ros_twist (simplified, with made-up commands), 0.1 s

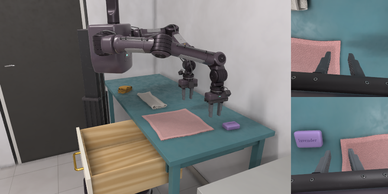R 642 -177 909, 0 0 -100, -86 -51 0, 40. L 495 53 909, 0 0 -100, 86 51 0, 40. Base. Camera 506 -1233 1383, -20 92 -35, 98 21 -3

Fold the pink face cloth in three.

right_twist: {linear: {x: -0.023, y: 0.003, z: -0.119}, angular: {x: 0.00, y: 0.00, z: 0.00}}
right_gripper: {position: 0.040}
left_twist: {linear: {x: -0.001, y: 0.002, z: -0.130}, angular: {x: 0.00, y: 0.00, z: 0.00}}
left_gripper: {position: 0.040}
cmd_vel: {linear: {x: 0.000, y: 0.000}, angular: {z: 0.00}}
